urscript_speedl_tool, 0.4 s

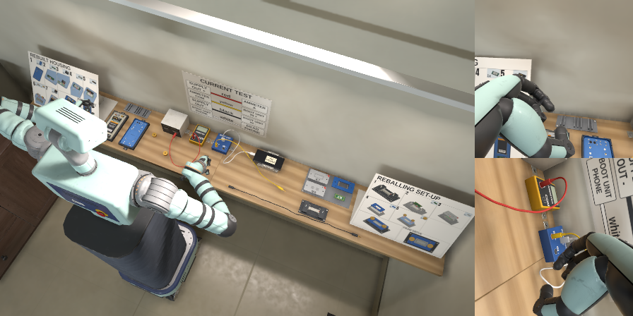R -117 1500 750, 39 92 1, 3 -3 100, 14, tips 14 21 90, 14 58 92, 5 37 62. L -645 1329 954, 67 72 15, 16 6 -99, 14, tips 14 -21 91, 14 -58 92, 5 -36 62. Base. Camera 1592, 1 88 47, 100 -1 0

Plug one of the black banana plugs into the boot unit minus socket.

speedl(in_tool([-0.099, -0.140, 0.016, 0.07, 0.65, 0.22]), a=5) # right
rq_move(210) # right
set_thumb([0.000, 0.000, 0.000]) # right
set_index([0.000, 0.000, 0.000]) # right
set_middle([0.000, 0.000, 0.000]) # right
speedl(in_tool([0.001, 0.002, 0.000, 0.00, 0.00, 0.00]), a=5) # left
rq_move(211) # left
set_thumb([0.000, 0.000, 0.000]) # left
set_index([0.000, 0.000, 0.000]) # left
set_middle([0.000, 0.000, 0.000]) # left
set_base([0.000, 0.000, 0.000])
